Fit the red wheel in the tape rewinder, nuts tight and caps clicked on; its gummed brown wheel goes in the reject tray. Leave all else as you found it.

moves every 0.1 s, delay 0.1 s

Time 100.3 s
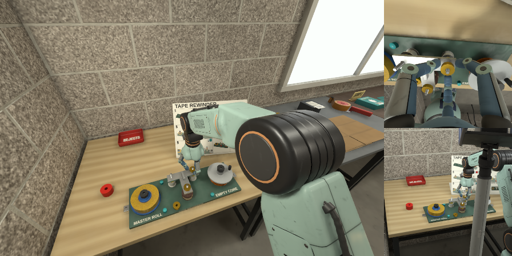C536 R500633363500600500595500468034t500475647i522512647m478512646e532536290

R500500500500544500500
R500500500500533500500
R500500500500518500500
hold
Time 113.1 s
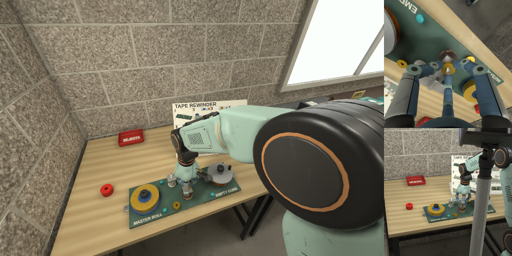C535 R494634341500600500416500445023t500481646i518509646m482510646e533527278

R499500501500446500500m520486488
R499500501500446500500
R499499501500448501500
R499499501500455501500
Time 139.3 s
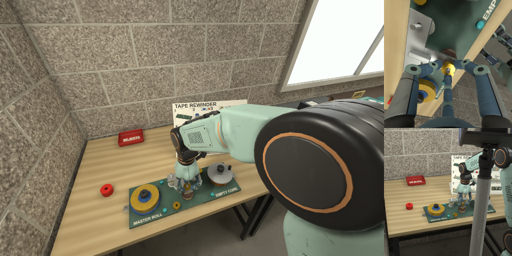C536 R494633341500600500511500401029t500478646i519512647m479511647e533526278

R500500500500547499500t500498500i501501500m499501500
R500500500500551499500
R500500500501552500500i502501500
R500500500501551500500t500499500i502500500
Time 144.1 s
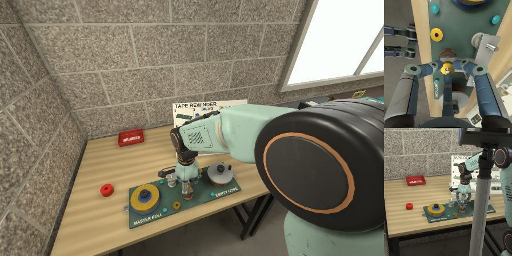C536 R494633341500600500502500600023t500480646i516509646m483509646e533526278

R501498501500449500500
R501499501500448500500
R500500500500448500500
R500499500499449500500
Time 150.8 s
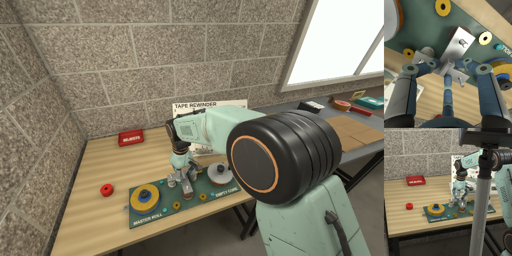C536 R489634354500600500405500468032t500476646i521512646m479512647e528534287

Rt500505500i496498500m505497500
Ri496498500
Rt500504500i496498500m505497500
Rt500505500i496498500m505497500
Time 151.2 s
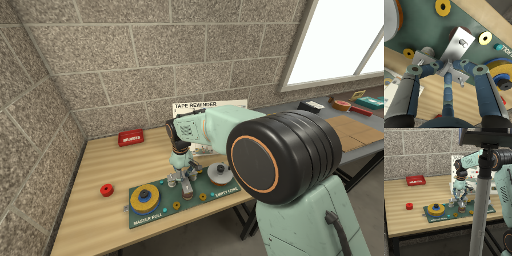C536 R489634354500600500405500468021t500482646i516509647m484509647e528534287

Ri496498500m505497500
Rt500502500i496498500m505497500
Rt500499500i496497500m506496499
Ri500499500m506496499
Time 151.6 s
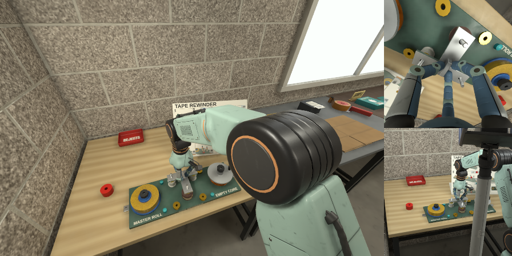C536 R489634354500600500405500468014t500484647i513508647m488508648e528534287

Rm506495499
Rm506495499
Rt500504498i495497497m505496496
Rt500509497i489494495m509493493
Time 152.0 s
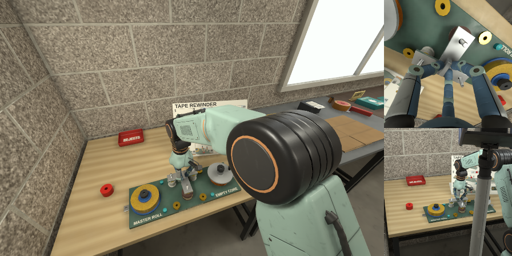C536 R489634354500600500405500468012t500483647i513507647m492506648e528534287

Rt500512495i485491492m513490490
R501496500t500512494i489492493
R500489500i491492494
R500481500m511489492
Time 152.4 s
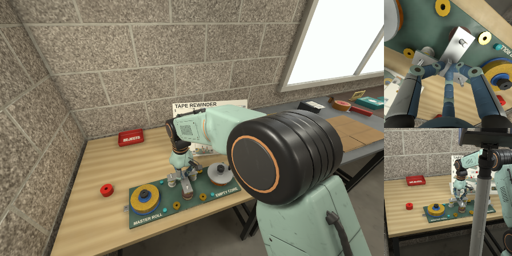C536 R489633354500600500405500468005t500485646i507506645m495506646e528534287

R500477500
R502474501
R507471503
R519474508
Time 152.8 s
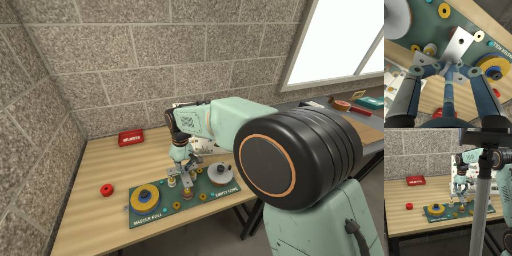C536 R490623354500600500405500468005t500484646i507506645m495505646e529532284

R535483513
R547491518i492492495m509489493
R551497519
R552499519
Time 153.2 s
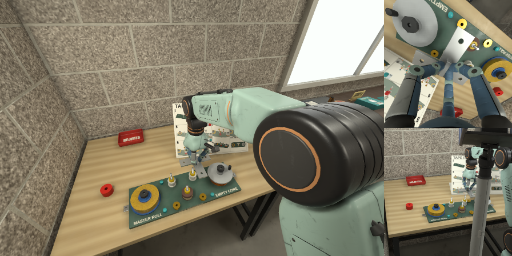C536 R506616361500600500405500468005t500484646i507505645m495505646e535530284

R552500520
R552500520
R552501519
R552501519
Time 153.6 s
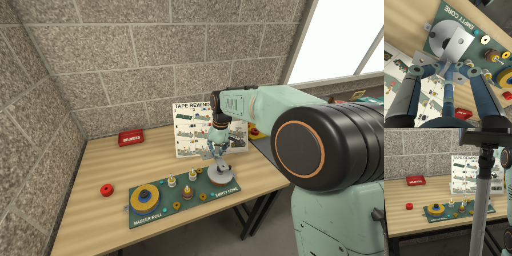C536 R532617370500600499405500467005t500484647i507505645m495505646e545532288

R552500519
R552501519t499513494i493492495m508489493
R552502519
R546507518501500500500
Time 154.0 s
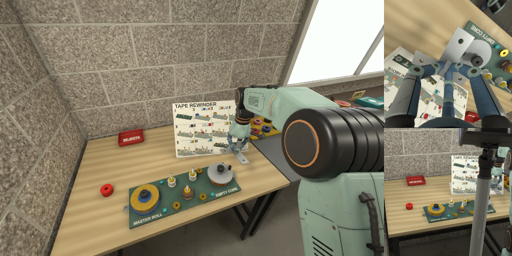C536 R555617379500600500405500467005t500484647i507505645m495505646e553537295

R537515514
R523528508
R510542503
R502549500
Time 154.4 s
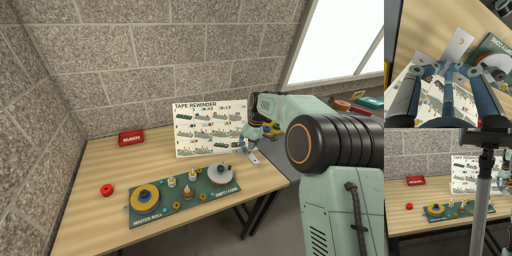C536 R566627383500600500405500467005t500484647i507505645m495505646e557542299

R499546500t499514493i494492495m507489493
R499536500
R499524499500500500500
R500515499
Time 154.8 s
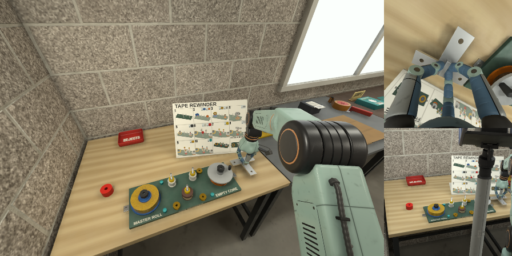C536 R566645383500600500405500467005t500484647i507505645m495504646e558548304

R500510500t499514493i495492496m507489494
R500506500
hold
hold
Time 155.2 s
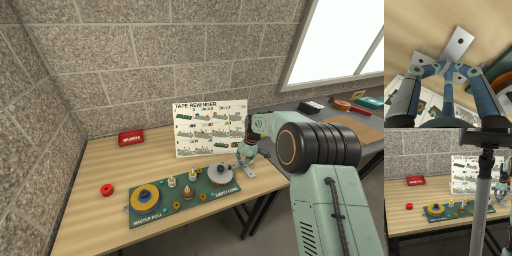C535 R566649384500600500405500467005t500484647i507505645m495505646e558550306

R500501500t500507497i498496498m504494497
Rt500501500i499500500m501500500
Rt500498500i502501500m498501500
Rt500496500i504502500m496502500
Rt500490499i511506500m485507499
Rt500487499i515508500m482509499
Rt500493500i511506501m487506500
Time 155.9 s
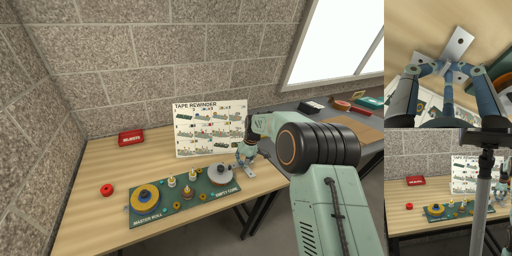C536 R566649384500600500405500467021t500476647i514509645m487509646e558550306

Rt500500501i506503501
R500496500t500503500
R500488500
R500474500
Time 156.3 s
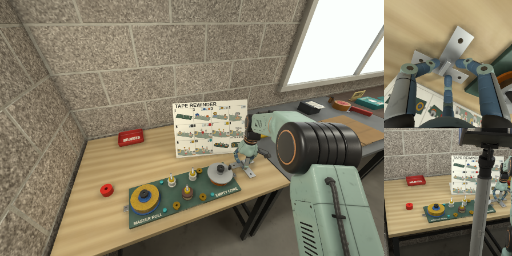C536 R566648383500600500405500467036t500473647i522513646m478513646e558550305

R500460500
R499452500
R498450499500499500500
R489457494500497500500
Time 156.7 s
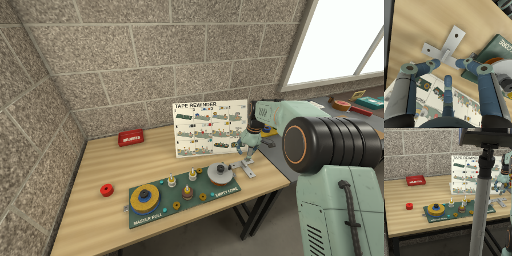C536 R566627383500600501406500467036t500474646i522513646m478513646e557542300

R476470486499495500500
R464482480499493500500
R457492475500491500500
R455497473500490500500
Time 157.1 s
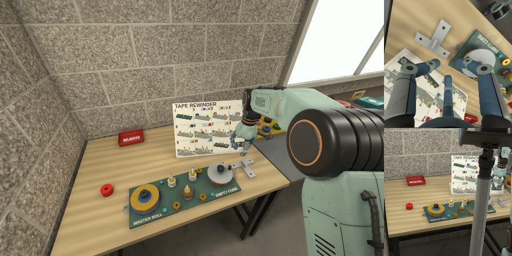C536 R551618375500600501410500457036t500474646i522513646m477513646e551533291

R454499473499490500500
R453500473499491500500
R453500472500491501500
R453500472500490501500
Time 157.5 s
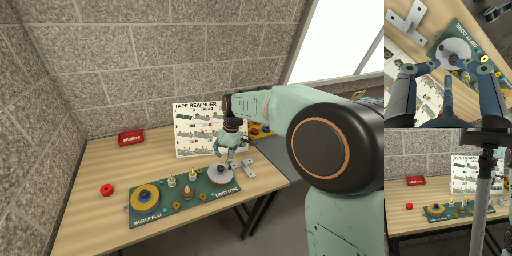C536 R531618362500600501417501445036t500474646i522513646m477513646e545527282

R453500472499490500500
R453500473499490500500
R454500473500491501500
R455503474500491501500
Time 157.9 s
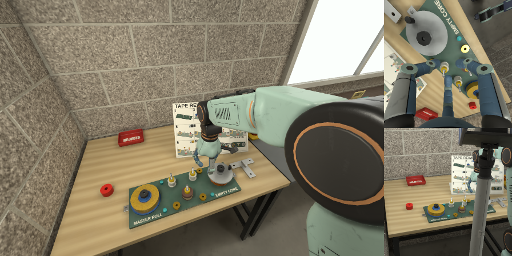C536 R513618352501600500425501434036t500474646i522513646m477513646e541524277

R457508475499492501500
R466518480499493500500
R479532488500495500500
R491538494500497501500
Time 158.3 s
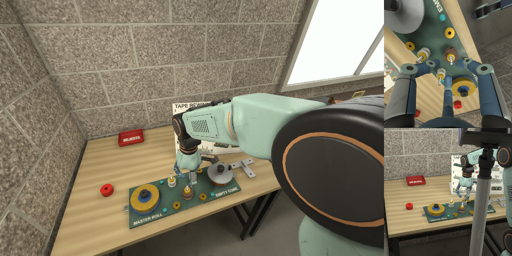C535 R496624342501600500433501426036t500474646i522513646m477513646e536524274

R497536498
R500528500
R501518500
R501509500
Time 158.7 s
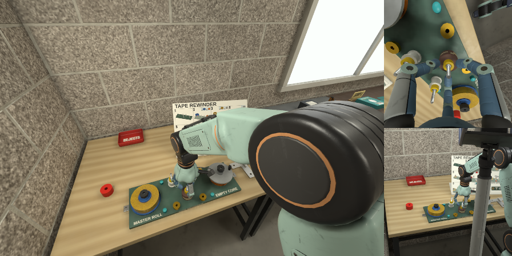C536 R494638341500600500434500425036t500474646i522513646m477513646e532527279

R500504499
hold
R500500500
hold
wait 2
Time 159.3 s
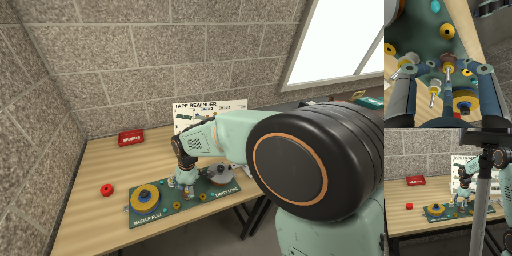C536 R495640341500600500434500425036t500474646i522513646m477513646e532528280

hold
Rt500504500i496498500m503498500
hold
Rt500504500i496497500
Rt500504500i496497500m503498500
Rt500504500i496497500m503498500
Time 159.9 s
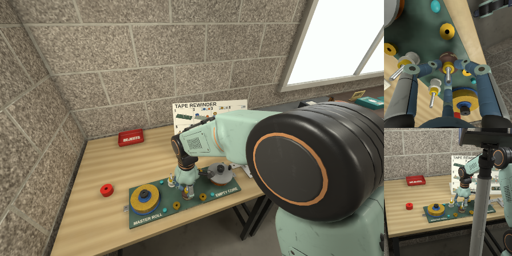C536 R495640341500600500434500425028t500478646i518511646m480512646e532528280

Rt500504500i496498500m503498500
Rt500504500i496498500m503498500
Rt500504500i501500500m504498500
Rt500502499i496498498m503498499
Rt500505497i491495495m508496496
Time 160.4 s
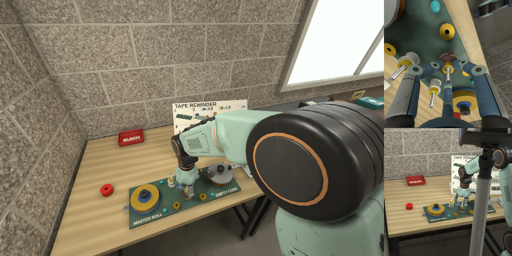C536 R495640341500600500434500425021t500483647i516509647m483510647e532528280

Rt500506496i488493494m509494495
Ri490494495m508495495
R500496500
R500488500t500506498
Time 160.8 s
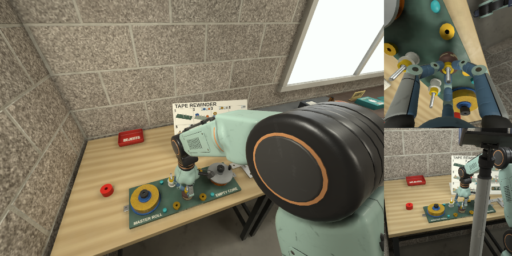C536 R495640341500600500434500425019t500483646i515508646m484509646e532528280

R500479501i490496496
R500472501
R499469501
R498468502
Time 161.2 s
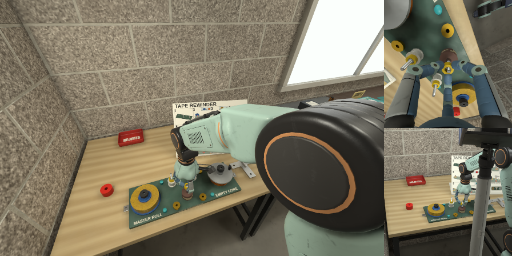C536 R495631341500600500434500425019t500483646i515508646m483509646e533526277

R496473512
R491480528
R487494540499499500500
R484508545
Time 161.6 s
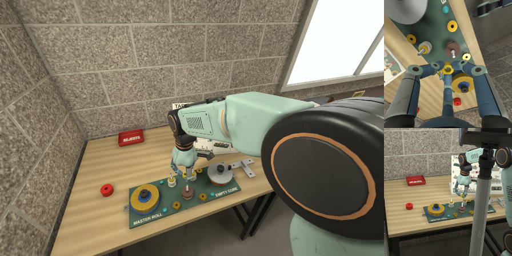C535 R492619350500600500435500424019t500483646i514508646m483509646e531529281

R487520538t500508496i489494494m511495495
R493530524501499500500t500509496i488493494m512494495
R497539511i487493493m513494494
R499545503
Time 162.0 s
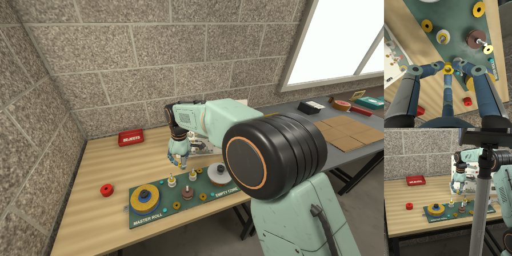C536 R487629363500600499436500423019t500483646i514508646m484509646e526540292

R500542500
R500534499
R500523499t500507497i489495494m510494495
R500513500t500505498i491496496m508495497
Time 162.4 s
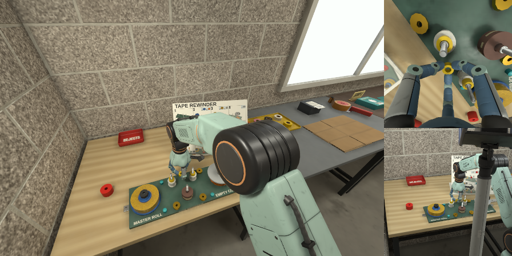C536 R487646363500600500436500423019t500483646i514508646m484510646e524545296

R500507500m508495496
Rm509496496
hold
hold
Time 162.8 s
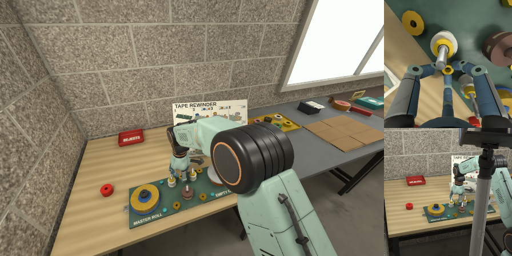C536 R487648364500600500436500423019t500483646i514508646m483509646e524546297

Rt500504498i493497497m507497497
Rt500501499i498499499m502499499
Rt500499500i501501500m499500500
Rt500497500i503502500m497502500
Rt500495500i504502500m496503500
Rt500482500i517509500m485509500
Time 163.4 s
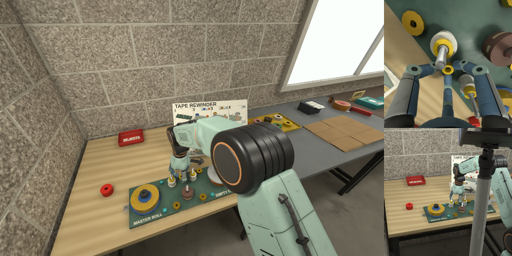C536 R487648364500600500436500423025t500480646i517510646m481511646e524546296

Rt500481500i517510500
Rt500486500
Rm495503500
hold
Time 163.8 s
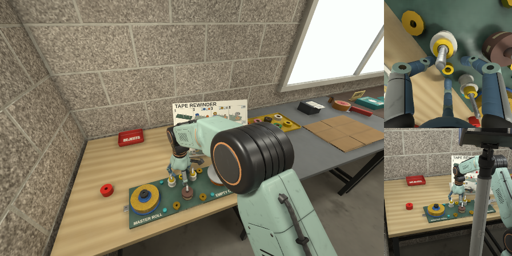C536 R487648364500600500436500423059t500462646i533519646m468519646e524546297

R500499500
R500493500
R500484500
R500470500
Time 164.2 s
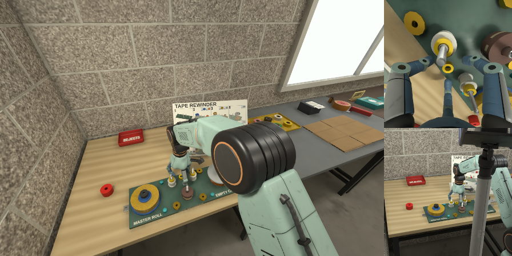C536 R487645363500600500436500423061t500461646i534520646m467519646e524544295

R500458501500501500500
R500456500500504500500
R501460498500509500500
R503469490500522500500
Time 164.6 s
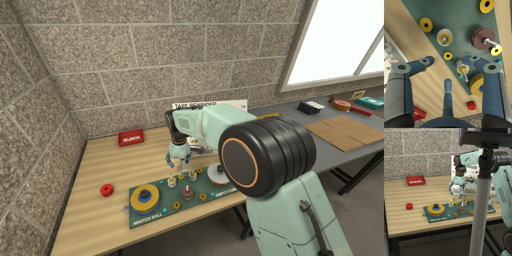C536 R487629363500600500432500426061t500461646i534520646m467519646e526539292

R506480482499535500500
R508488476499544499500
R510494473500547499500
R510499471500549500500
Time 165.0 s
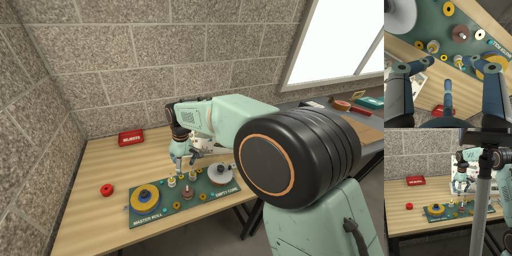C536 R490620353500600501402500482061t500461646i534520646m467519646e531530282

R509504471500549500500
R508511475499545500500
R507518480499539500500
R505528488500526500500
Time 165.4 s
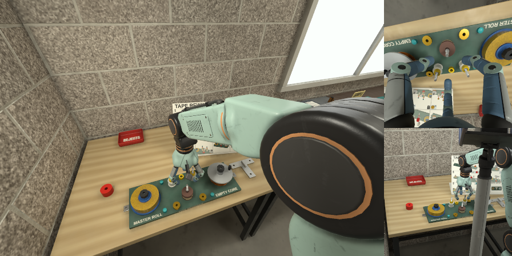C535 R494625342500600500412500548061t500461646i534520646m467519646e534525276

R502536495500513500500
R500537499499505500500
R500533500
R500523500
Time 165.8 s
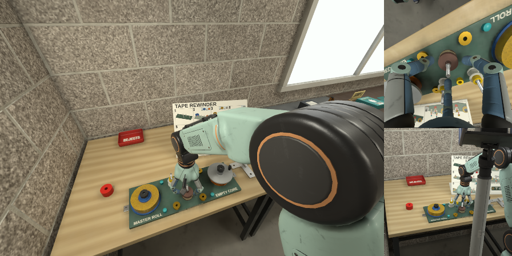C536 R494639341500600500419500558061t500461646i534520646m467519646e532527279

R500514500
R500506500
hold
hold
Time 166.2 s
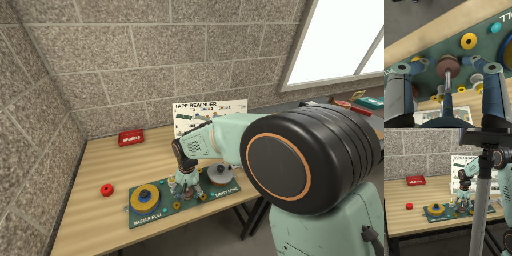C536 R494644341500600500418500558061t500461646i534520646m467519646e531530282

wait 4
Rt500504500i496498500m504498500
hold
Rt500504500i496498500
Rt500504500i496498500m504498500
Rt500504500i496497500m503498500
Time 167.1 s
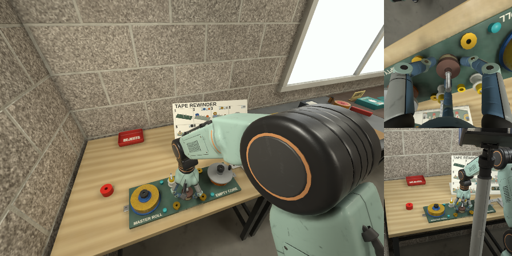C536 R494644341500600500418500558053t500465646i530518646m470517646e531530282

Rt500504500m503498500
Rt500504500i496498500m503498500
Rt500504500i499499500m503498500
Rt500499500i501500500m503498500
Rt500501499i497498499
Rt500507498i490494497m508495497
Rt500512496i484491494m514492494
R500496500t500513496i483490493m516491493
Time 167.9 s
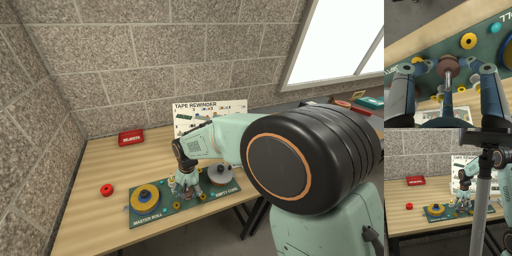C536 R494644341500600500418500558044t500470646i527515646m475514646e531530282

R500487500
R500475500
R500464500
R500459500
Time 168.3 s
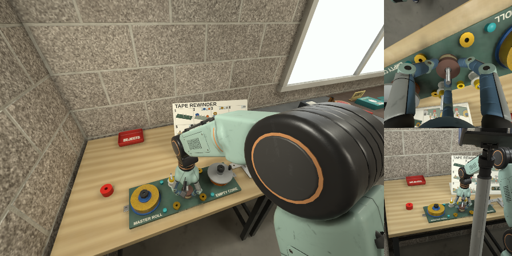C536 R495639341500600500418500558042t500471646i526515646m476514646e532528280

R500455501
R497460506501500500500
R491471515502500500500
R484486528503499501500
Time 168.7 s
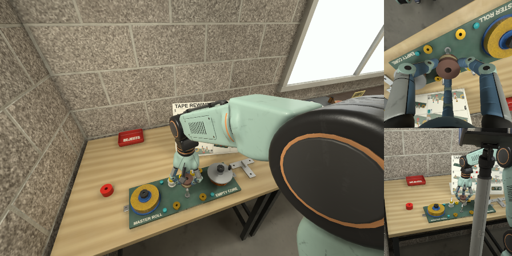C535 R494621342499600501418499558041t500471646i526515646m476514646e535524274

R478495540505498503500
R475499547507497504500
R474502548507498504500
R473505548507498503500
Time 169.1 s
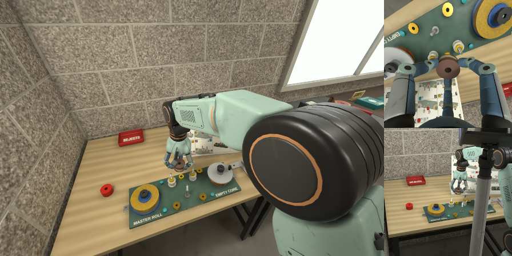C536 R485617358496600507417493555041t500471646i526515646m476514646e530530282

R473506548508498503500
R475506546507498503500
R478506541506498503500
R482505532505498503500
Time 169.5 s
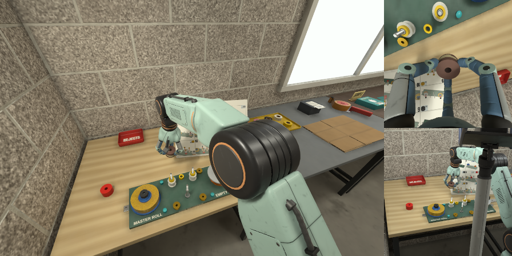C536 R473618379492598516416484552041t500471646i526515646m476514646e521544294

R488504521504499502500
R494502512
hold
hold
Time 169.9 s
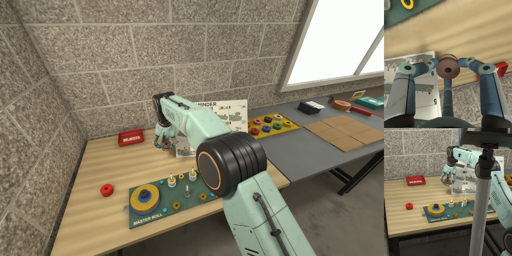C536 R467620389489597521415480549041t500471646i526515646m476514646e517555301

hold
hold
B502502500
B505506500
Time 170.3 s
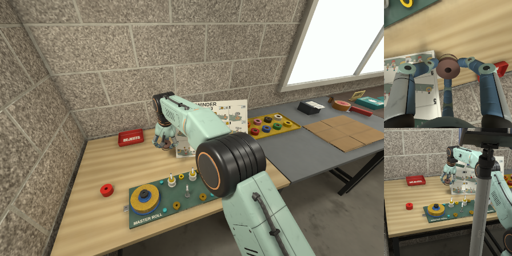C536 R468620389489597521415479549041t500471646i526515646m476514646e517555301

B510512500
B514517500
R498501501 B518520500
B521524499
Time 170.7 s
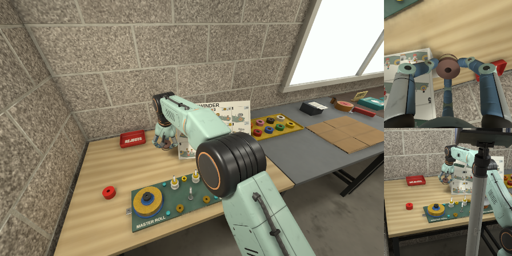C535 R467620389488597521415479549041t500471646i526515646m476514646e517554301

B524527499
B527530500
B529533500
B530535499
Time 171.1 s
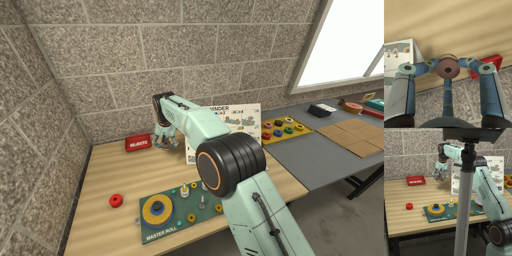C535 R467620389488597521415479549041t500471646i526515646m476514646e515555302

B531536499
B532536500
B532537500
B532537499
